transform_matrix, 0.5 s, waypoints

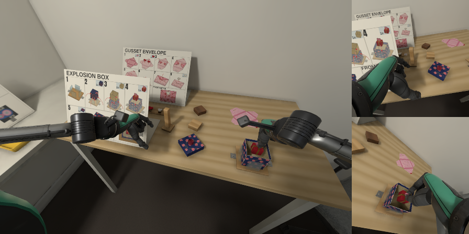R 505 -173 110, 5 -5 -100, 99 -12 6, 0, tips 15 39 125, 16 52 126, 6 44 69, -10 41 61, -22 40 55. L 436 223 122, 15 -49 -86, -98 -17 -8, 56, tips 15 2 124, 15 -95 125, 6 -44 74, -10 -41 66, -21 -39 60. Base. Camera 128 23 526, 71 21 -67, 26 -97 -3
right matrix: 0.128 0.991 0.049 0.505 0.991 -0.125 -0.054 -0.173 -0.047 0.055 -0.997 0.110; gripper: 0.000; thumb: 0.015 0.039 0.125; index: 0.016 0.052 0.126; middle: 0.006 0.044 0.069; ring: -0.010 0.041 0.061; little: -0.022 0.040 0.055
left matrix: 0.111 -0.982 0.155 0.436 -0.853 -0.174 -0.492 0.223 0.509 -0.077 -0.857 0.122; gripper: 0.056; thumb: 0.015 0.002 0.124; index: 0.015 -0.095 0.125; middle: 0.006 -0.044 0.074; ring: -0.010 -0.041 0.066; little: -0.021 -0.039 0.060
base: 0.000 0.000 0.000

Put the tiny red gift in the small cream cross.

right matrix: 0.132 0.990 0.054 0.505 0.990 -0.129 -0.051 -0.172 -0.044 0.061 -0.997 0.055; thumb: 0.016 0.045 0.123; index: 0.017 0.047 0.124; ring: -0.011 0.041 0.061; little: -0.021 0.040 0.055
left thumb: 0.015 0.001 0.124; index: 0.015 -0.094 0.125; middle: 0.006 -0.044 0.073; ring: -0.010 -0.041 0.065; little: -0.021 -0.039 0.059
